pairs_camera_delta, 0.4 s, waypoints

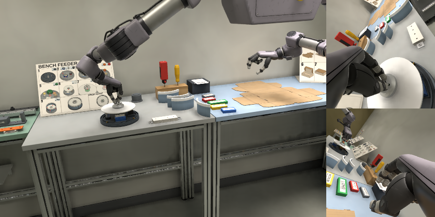R 498 -216 1483, -50 76 40, -84 -55 0, 40, tips 15 19 124, 23 74 126, 5 75 125, -11 40 66, -27 38 60. L -231 -42 1316, 5 86 50, -81 33 -49, 2, tips 15 -40 125, 21 -58 125, 5 -56 125, -11 -40 65, -27 -38 58. Base. Camera 503, -6 -94 -34

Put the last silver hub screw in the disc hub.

R: position x=+0 y=+0 z=+0 grip=+1 thumb thumb_x=+0 thumb_y=-1 thumb_z=+0 index index_x=+0 index_y=+0 index_z=+0 middle middle_x=+0 middle_y=+0 middle_z=+0 ring ring_x=+0 ring_y=+0 ring_z=-1 little little_x=+0 little_y=+0 little_z=+0 | L: position x=+1 y=+6 z=+1 rotation rx=+0.2 ry=+0.0 rz=-0.1 grip=-2 thumb thumb_x=+0 thumb_y=-3 thumb_z=-1 index index_x=+0 index_y=+1 index_z=+0 middle middle_x=+0 middle_y=+1 middle_z=-1 ring ring_x=+0 ring_y=+0 ring_z=+0 little little_x=+0 little_y=+0 little_z=+0 | base forward=+0 left=+0 turn_left=+0.0
